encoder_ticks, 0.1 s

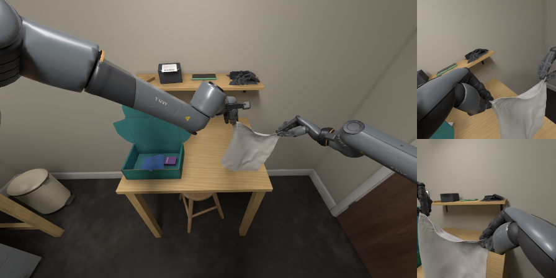R joints 19 83 -24 103 135 -19 -10, 623 -291 1047, 26 73 -63, 93 0 38, 0, tips 15 42 123, 24 49 125, 6 50 125, -13 48 121. L joints 125 40 -126 106 43 -26 127, 620 -97 1106, 14 -32 -94, -96 18 -21, 0, tips 14 -43 123, 24 -50 125, 6 -50 126, -13 -47 121. Torso joints 689. Base. Head 0 42. Camera 134 0 1451, 74 0 -67, 0 -100 0
2262,2992,1771,3223,3587,1830,1930,0,15,42,123,24,49,125,6,50,125,-13,48,121,3469,2502,618,3255,2535,1754,3497,0,14,-43,123,24,-50,125,6,-50,126,-13,-47,121,689,0,0,2048,2048,2526

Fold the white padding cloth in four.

2307,3024,1740,3224,3550,1779,1950,0,20,70,110,22,32,116,6,40,120,-13,48,121,3452,2511,621,3258,2506,1765,3491,0,21,-71,110,22,-31,116,6,-39,120,-13,-47,121,689,0,0,2048,2047,2526
